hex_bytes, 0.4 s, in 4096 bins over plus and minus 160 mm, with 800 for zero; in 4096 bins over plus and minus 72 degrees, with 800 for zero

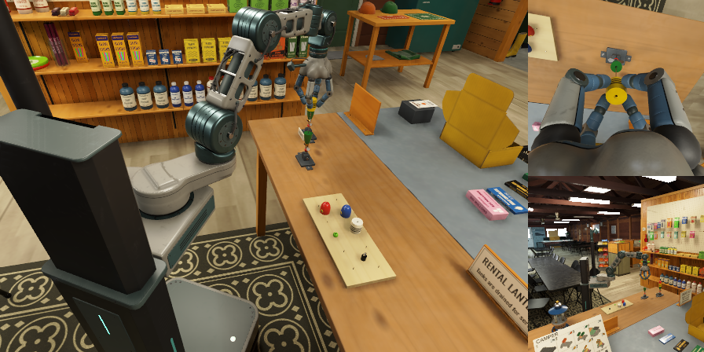R 182 465 1060, 0 100 0, 38 0 92, 31, tips 0 -25 157, 26 0 157, 0 25 157, -24 0 157. Base. Camera 1505, 1 60 80, 100 -2 0

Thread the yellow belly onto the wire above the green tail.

7FA80585E800800800E67800800800800800800800800800800800800800800800
